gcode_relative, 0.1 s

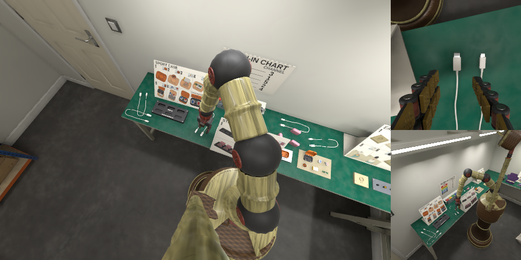R 422 296 93, 0 -1 -100, 16 99 -1, 50. Base. Camera 30 216 1089, 34 12 -93, 35 -94 0

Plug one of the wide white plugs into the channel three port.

G91 G1 X0.1 Y0.5 Z-13.5 A0.4 B0.2 C-0.4 S31.0
